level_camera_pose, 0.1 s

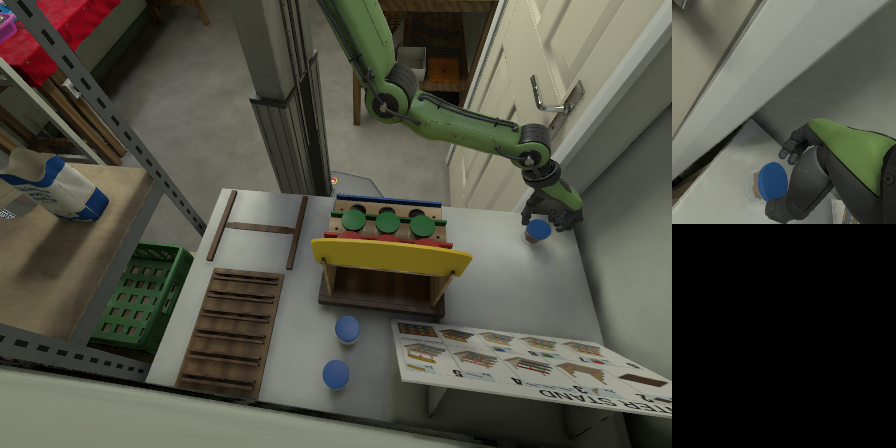R 442 669 394, -5 97 -26, 98 0 -20, 56, tips 15 11 124, 24 82 125, 6 82 125, -10 40 66. Base. Camera 741, -5 85 52, 100 6 0
R610667348495597474598500480056t500500500i500500500m500500500r500500500 B500500500

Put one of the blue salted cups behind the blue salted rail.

R610667348495596474598500480056i500499500
